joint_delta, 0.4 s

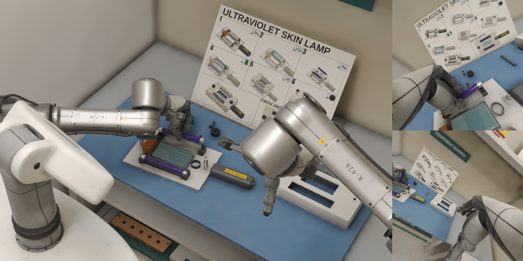R joints 73 64 -39 130 -109 102 -107, 487 -169 368, 0 0 -100, 100 0 0, 104, tips 9 -10 133, 25 112 135, 7 113 135, -11 113 131. L joints 43 48 -55 94 30 -63 71, 730 260 69, 2 -11 -99, -98 -19 0, 10, tips 17 -39 134, 25 -65 135, 7 -65 135, -11 -46 61. Torso joints 816. Base. Camera -279 -514 1315, 58 42 -70, 60 -80 2

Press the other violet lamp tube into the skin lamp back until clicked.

L490491494478487524490490t496482493i499510496m500509496r500501500 B500500500
